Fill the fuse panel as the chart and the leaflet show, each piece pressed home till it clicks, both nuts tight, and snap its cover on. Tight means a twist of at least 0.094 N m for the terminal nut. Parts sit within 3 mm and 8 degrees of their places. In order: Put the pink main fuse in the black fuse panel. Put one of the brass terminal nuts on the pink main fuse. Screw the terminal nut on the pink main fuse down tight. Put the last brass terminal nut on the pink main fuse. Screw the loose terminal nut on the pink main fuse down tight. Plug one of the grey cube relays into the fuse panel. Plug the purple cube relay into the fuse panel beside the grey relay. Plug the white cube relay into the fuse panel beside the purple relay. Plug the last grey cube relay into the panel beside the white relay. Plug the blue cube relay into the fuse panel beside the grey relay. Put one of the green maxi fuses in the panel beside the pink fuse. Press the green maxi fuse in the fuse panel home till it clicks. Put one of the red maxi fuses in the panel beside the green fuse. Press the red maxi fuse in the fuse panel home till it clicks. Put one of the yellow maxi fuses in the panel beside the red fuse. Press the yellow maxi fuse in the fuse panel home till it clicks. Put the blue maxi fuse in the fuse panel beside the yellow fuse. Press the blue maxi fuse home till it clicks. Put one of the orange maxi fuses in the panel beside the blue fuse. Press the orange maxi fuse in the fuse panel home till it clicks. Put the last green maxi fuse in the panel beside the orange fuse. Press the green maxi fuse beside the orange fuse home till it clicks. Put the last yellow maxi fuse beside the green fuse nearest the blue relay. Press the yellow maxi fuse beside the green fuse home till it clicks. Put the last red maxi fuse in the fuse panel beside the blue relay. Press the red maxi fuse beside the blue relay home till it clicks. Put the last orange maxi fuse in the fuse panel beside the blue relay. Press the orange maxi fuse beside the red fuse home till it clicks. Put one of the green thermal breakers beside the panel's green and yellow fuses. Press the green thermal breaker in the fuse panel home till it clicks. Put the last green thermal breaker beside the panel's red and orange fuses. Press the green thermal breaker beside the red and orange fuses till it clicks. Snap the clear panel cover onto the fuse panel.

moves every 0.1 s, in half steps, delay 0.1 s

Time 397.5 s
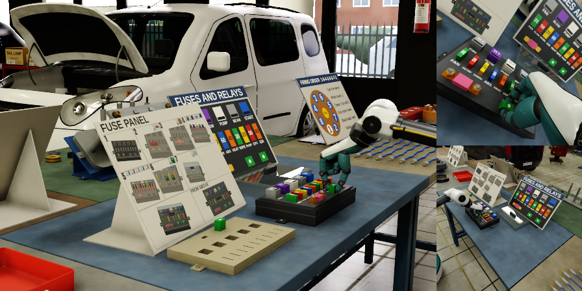C511 R575603622498600501417498555003t515533624i516559625m507545563r489543556l478542551e660565560

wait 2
R501500498t501506498i501493498
R501498498500500500500t500501500i500500501
R501496498t500498500i500502500
R501492498t500496500i500504499
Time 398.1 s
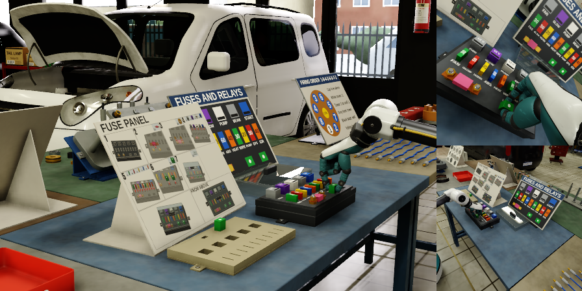C511 R576603622497600501417497555005t515532624i516561626m507545563r489543556l478542551e661564560

R501480498t500493500i499508499m500500502r500499502l500499502
R501466496t500493500m500497504r501497503l500499504
R501462496t500497500i499504500m500499507r500499506l500499503
R503468495m500500504r500499504l501499505
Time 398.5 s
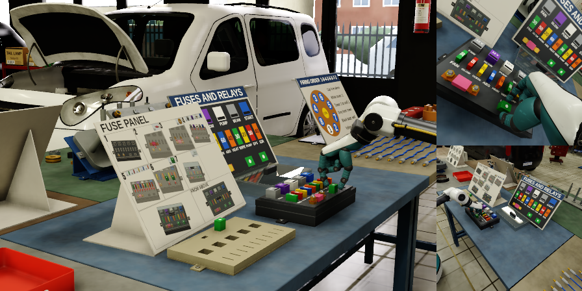C511 R576599622497600501417497555015t515525624i515568625m507543566r490540559l478540554e662563562

R508478493499500498500i500499500m500500503
R516488489499498496500m500500502r500500502l501499503
R519496488r500500502
R521500487499498498500m500500502r500500502l500500501
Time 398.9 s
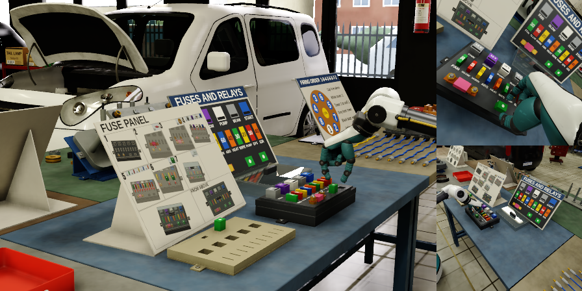C511 R578595621499600500416499555015t515526624i515568625m507543570r490540563l479539558e666560564

R514506490499498498500m500500502r500500502l500500501
R505514494m499500502r500500502
R499522496m499500502
R499524498
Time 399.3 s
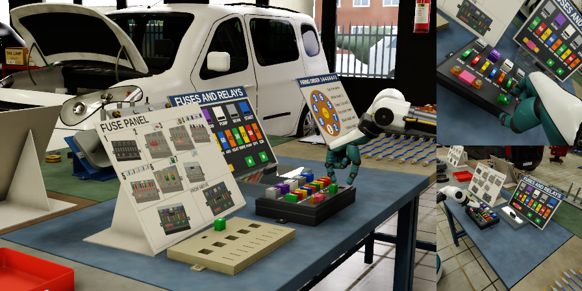C511 R580598620500600500416500554014t515526624i515568625m506543572r490540565l478539559e668560563

R501528498m500501502
R503532497
R505534494i500502501
R505530494i500503501
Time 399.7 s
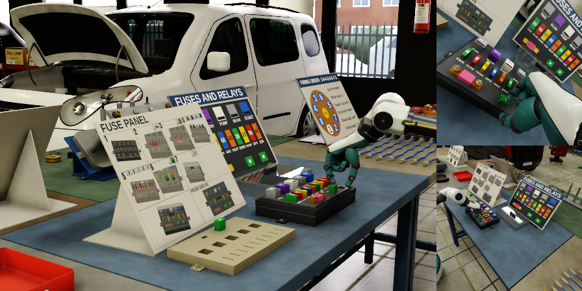C511 R579599620498600502416497554014t515526624i515566624m506543574r490540566l478539559e667561563

R505508494i500504502
R503484495
R501480498
hold
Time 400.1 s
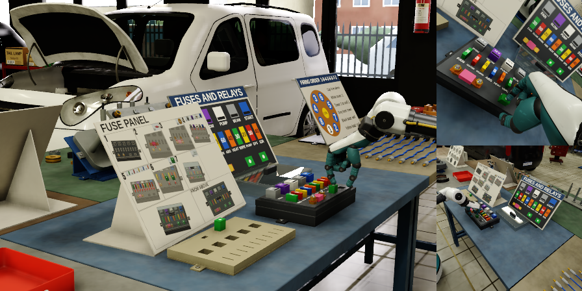C511 R580597620499600500416499554016t515526624i515570626m506543574r490540566l478539559e668559564

Ri500498499
hold
hold
R480486483
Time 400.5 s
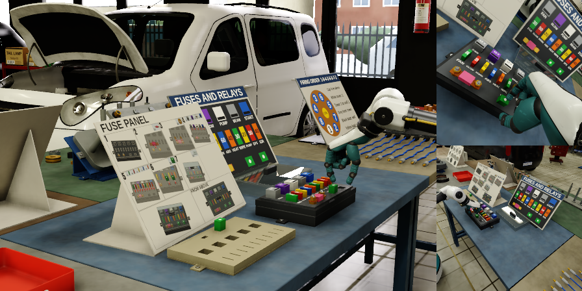C511 R580596620500600500416500554015t515526624i515568625m506544574r490540566l478539559e668559564

R457478467
R430480447
R415490437
R406496429
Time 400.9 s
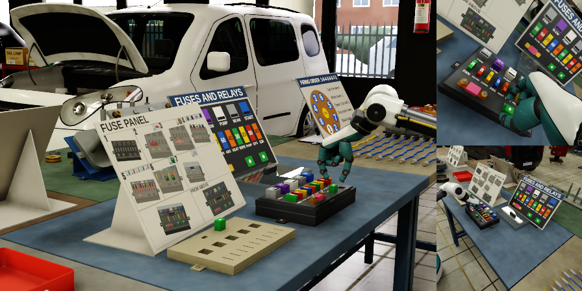C511 R570594613500600500416500554015t515526624i515568625m506544574r490540566l478539559e654568557

R406496429
R406496429
R409496431
R409496431
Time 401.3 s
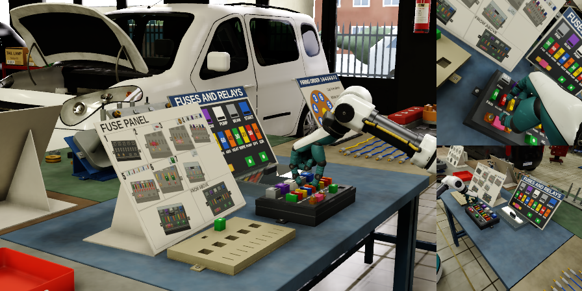C511 R551594599500600500416500554015t515526624i515568625m506544574r490540566l478539559e631574543

R409496431
R409496431
R408498429
R408498429
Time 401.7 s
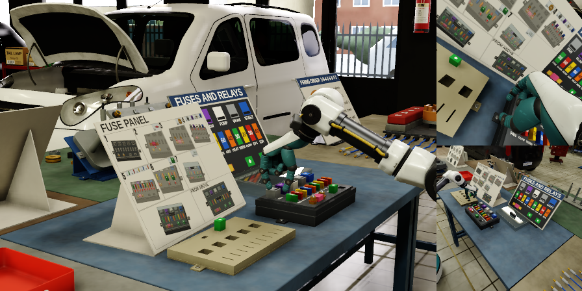C511 R532594585500600500416500554015t515526624i515568625m506544574r490540566l478539559e612572529

R409496431
R409498431
R413506432
R429528444
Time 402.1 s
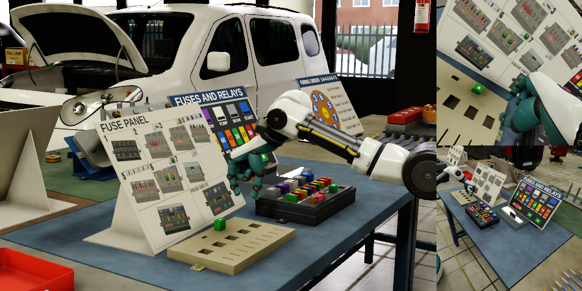C511 R513594571500600500416501554015t515526624i515568625m506544574r490540566l478539559e598564518

R448546459
R475554480
R493546492
R504528499
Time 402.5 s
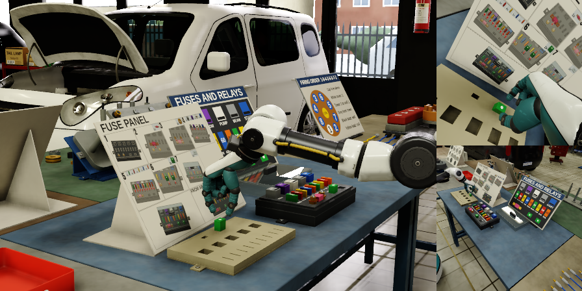C511 R504604564501600500416501554015t515526624i515568625m506544574r490540566l478539559e595561515

hold
hold
hold
R499502498t501504500i500496500
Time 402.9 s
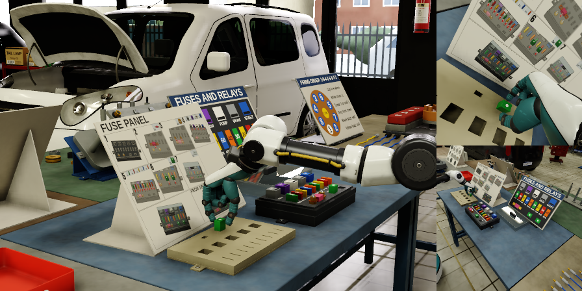C511 R504606564500600500416500554015t515526624i515568625m506544574r490540566l478539559e595562515

R499506498
Rt500504500i500496500
R501500498t500503500i500496500
Rt500503500i500496500
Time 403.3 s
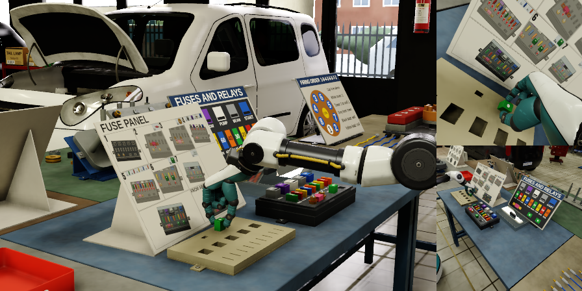C511 R503608564500600500416500554009t515530624i515564625m506544574r490540566l478539559e595562515

Rt500503500i500495500
Rt500503500i501495500
Rt500501500i500498500
Rt500506498i501494498m500500499r500500499l501500499
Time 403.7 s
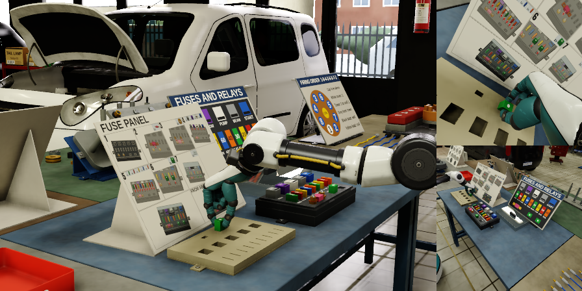C511 R503608564500600500416500554005t515532624i516560626m506544574r490540566l478539559e595561515

R501492498t501511497i502490496m500500497r500500497l501500497
R501474498t501512496i502488495
R504450499t501513496m500500497r500500497l501500497
R509426504m500500497r500500497
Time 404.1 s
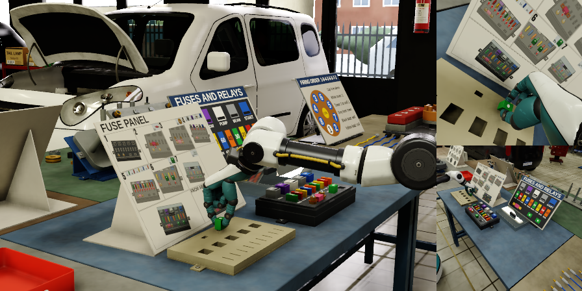C511 R504605564500600500416500554003t515533624i516559625m506544572r490540563l479539557e595561515

R520416513m500500497l501500498
R544434537m500500497r500500497l500500498
R569460559
R583484570m500500497r500501497l500501498
